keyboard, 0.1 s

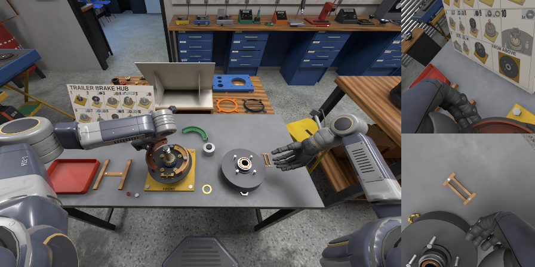R 299 525 319, -90 43 -5, 43 90 8, 64, tips 15 8 124, 21 86 126, 4 86 125, -12 86 122, -28 89 109. L -217 535 373, -3 100 1, 94 3 -35, 0, tips 16 -39 124, 26 -53 125, 6 -54 125, -10 -42 56, -22 -42 51. Base. Head 0 50. Camera 676, 0 77 64, 100 0 0

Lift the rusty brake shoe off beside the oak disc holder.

L> a10 s1
